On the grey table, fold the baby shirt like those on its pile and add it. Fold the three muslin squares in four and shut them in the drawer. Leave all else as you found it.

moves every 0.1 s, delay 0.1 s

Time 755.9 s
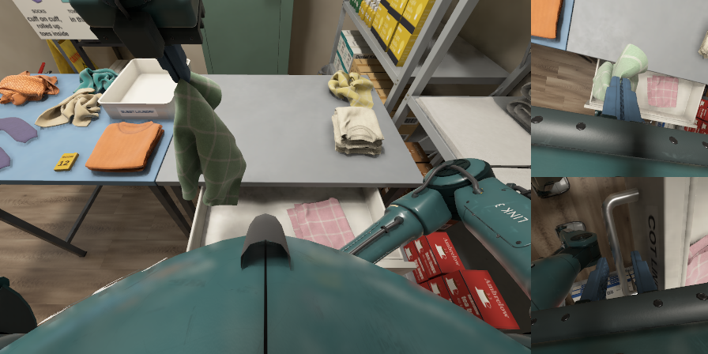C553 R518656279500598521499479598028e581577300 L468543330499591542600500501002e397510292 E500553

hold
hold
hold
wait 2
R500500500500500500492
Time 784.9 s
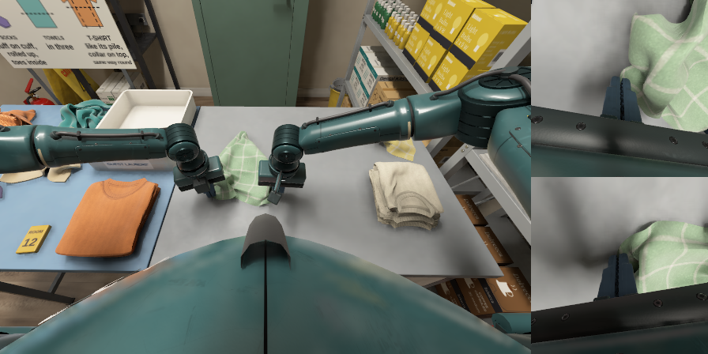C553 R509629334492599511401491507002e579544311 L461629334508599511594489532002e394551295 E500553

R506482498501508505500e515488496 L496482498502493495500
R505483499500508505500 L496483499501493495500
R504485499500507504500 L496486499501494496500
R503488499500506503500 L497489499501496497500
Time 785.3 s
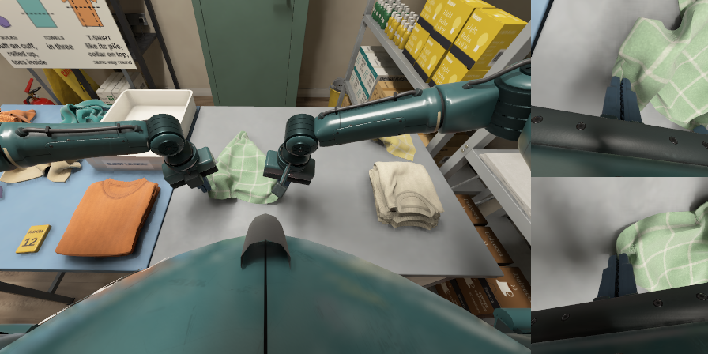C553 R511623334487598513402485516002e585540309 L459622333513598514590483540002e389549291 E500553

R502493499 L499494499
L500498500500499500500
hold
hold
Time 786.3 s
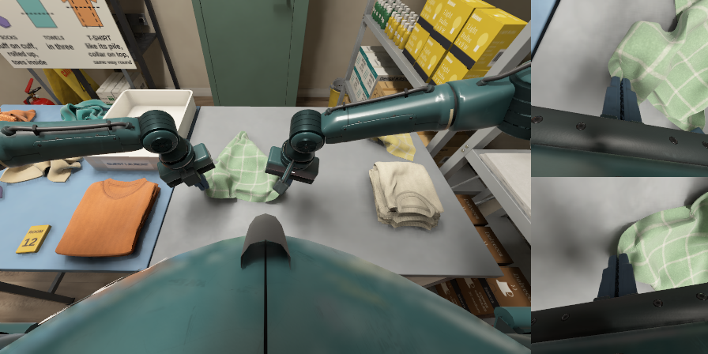C553 R511621333486598513403484519002e586539309 L459621333513598514589482541002e388548290 E500553

R501496501500504502500 L498496501499496498500
R502492503499509504500 L496492503499493496500
R503489504498512505500 L495489504499490495500
R503488504498514505500 L495488504498489495500
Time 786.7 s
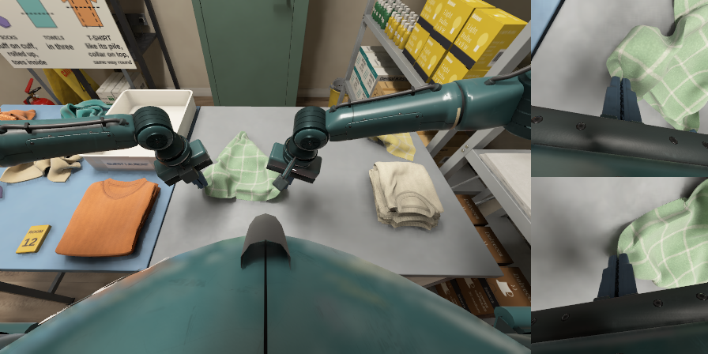C553 R512618334483598513407480529002e589539308 L457618334517598514584478549002e386548288 E500553

R503486505498515505500 L495486505498488494500e493494493
R504485505497516506500 L494485505498487494500e492492492
R504484506497517507500 L493484505498486493500
R504483506497517507500 L493483506497486493500
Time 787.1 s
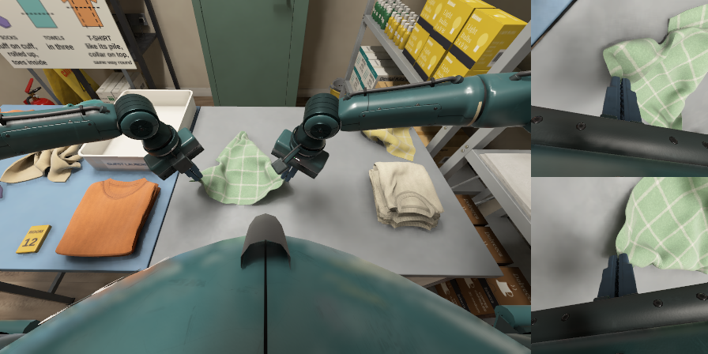C553 R514612336478596515418473551002e594537305 L455612336523596515571473565002e382545284 E500553

R505483506497518506500 L493483507497486493500
R505482507497518506500 L493482507498486493500
R504481507498517506500 L493481507498486493500
R504481507498516506500 L494481507498486494500
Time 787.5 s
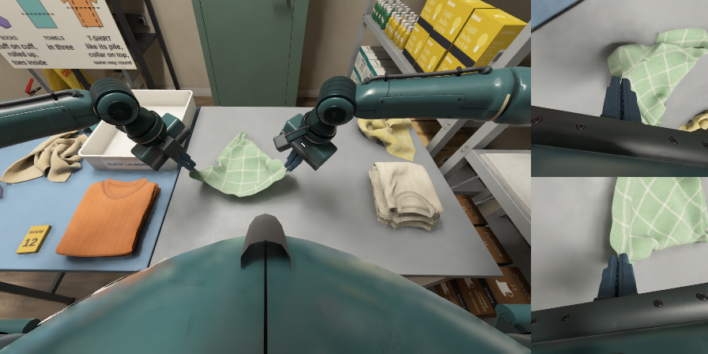C553 R516604339473595517438469572002e599536303 L452604339530594518552469579002e379543280 E500553

R504481507498514506500 L494481507498487494500
R504480508498513505500e507492495 L495481508498488494500
R503479508498512505500e504489496 L496479508498490494500
R502479509498512504500 L496479509498491495500
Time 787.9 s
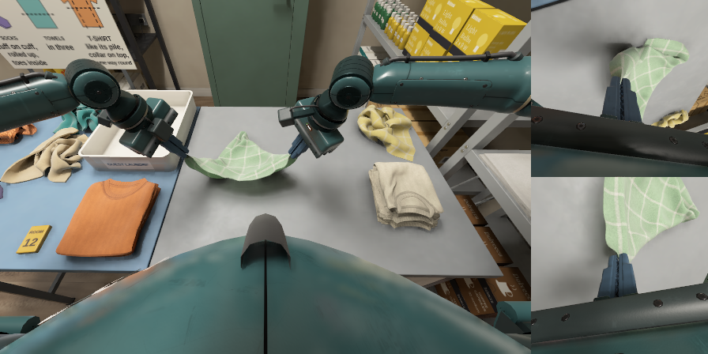C553 R517594343468593521458467584002e602532300 L449593343535591521533467589002e378541278 E500553

R503478509498511504500 L496478510498491494500e498492498
R503475511498510503500 L496475511498491494500
R503474512498510503500 L496474511498492494500
R502473512498510503500 L496474512499492495500
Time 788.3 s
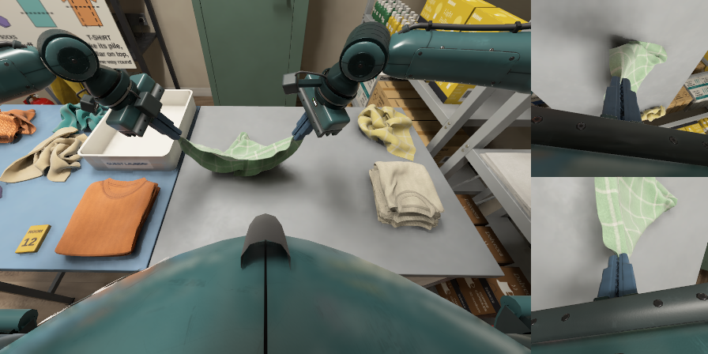C553 R518584347467592523471467590002e602528299 L448584347540589523520467592002e377538277 E500553

R503474512499509503500 L496473513499492495500
R502473512499508503500 L497473512498493495500
R502474512499508503500 L497473512498494495500
R501474511499507502500 L497474512499494496500
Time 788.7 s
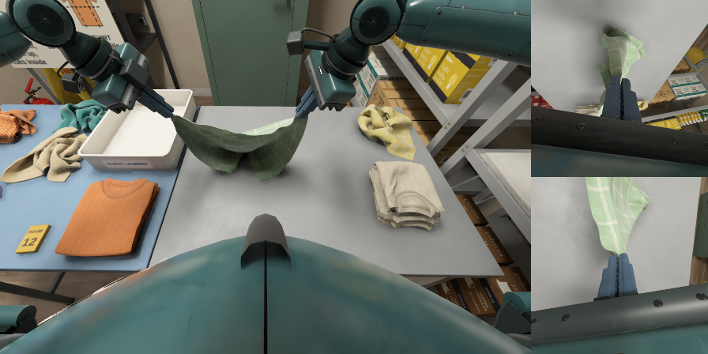C553 R520571353466591526486468594002e602525299 L446571353544586525507469595002e378536279 E500553

R502475510499506502500e495488501 L498475510499494496500
R501476510499506502500e496488500 L498476509499496497500
R501477509500505502500e496489500 L498477509500497498500
R501478508500504501500 L499478508500497498500
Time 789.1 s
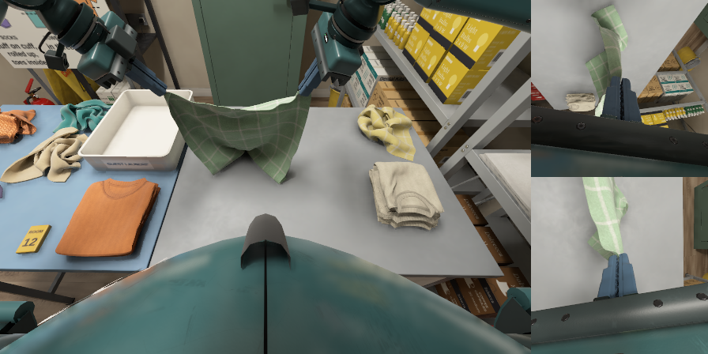C553 R520561357466590527494469595002e600520299 L445561357546584527500469595002e379533280 E500553

R501478507500504501500 L499478507500497498500
R500478507500503501500 L499478508500497498500
R500478508500503501500 L499478508
R501479507500503501500 L499479507500498499500
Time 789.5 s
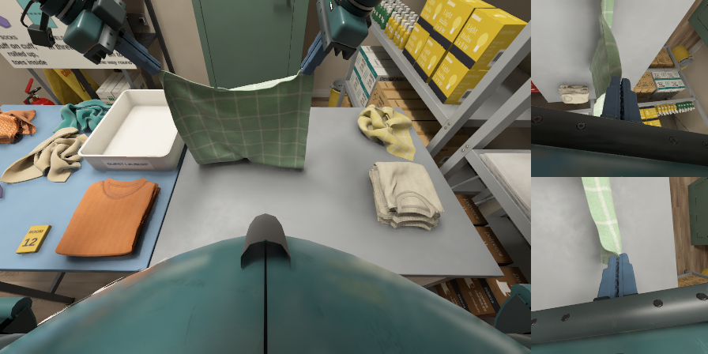C553 R520552360466590529499469595002e598517300 L445551360547583529496470595002e381530283 E500553

R501480506500503501500 L500480506500498498500
R501480506500503501500 L500480506500498498500e505489504
R500482505 L499483505
R500484505500502500500 L499484505500498499500
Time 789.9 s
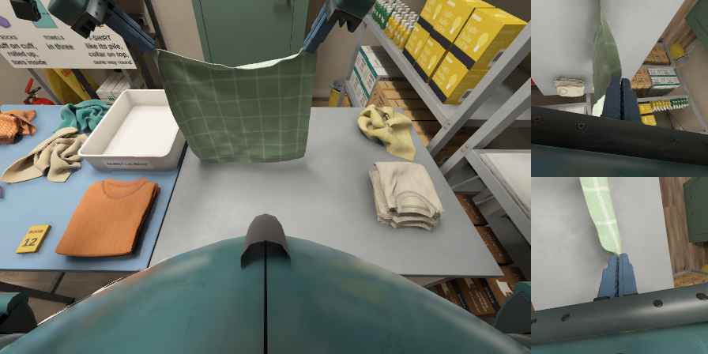C553 R521544362466589529503470595002e596514300 L445544362548582529493470595002e384526285 E500553

R500487504500502500500 L499487505
R500490503 L499490503
R500494502500501501500 L500494502
Re500496499
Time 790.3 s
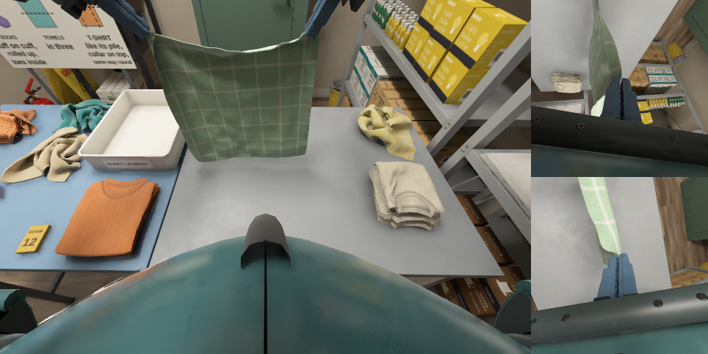C553 R521540363466589530505470595002e594512300 L444539363549582530492470595002e385524286 E500553

hold
hold
hold
hold
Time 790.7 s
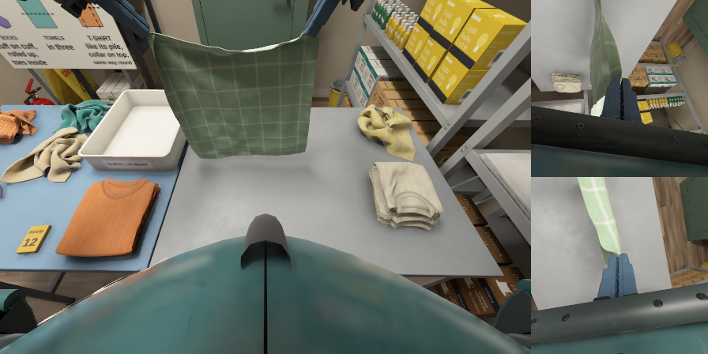C553 R521540363466589530505470595002e594511300 L444540363549582530492470595002e385525286 E500553

hold
hold
hold
hold
